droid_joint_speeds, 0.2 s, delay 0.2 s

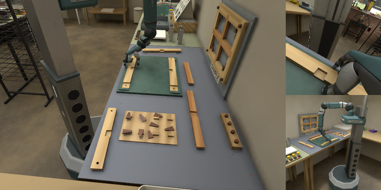R joints 20 85 92 44 -148, 296 -118 828, -23 -25 -94, -71 70 -1, 37, tips 16 12 124, 15 82 125, 6 44 73. Torso joints 897. Base. Camera -294 -914 1366, 52 60 -62, 76 -65 1

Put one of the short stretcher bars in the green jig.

[0.00, -0.19, 0.20, -0.01, 0.00, 0.63, 0.000, 0.000, 0.000, 0.000, 0.000, 0.000, 0.000, 0.000, 0.000, 0.001, 0.000, 0.000, 0.00]
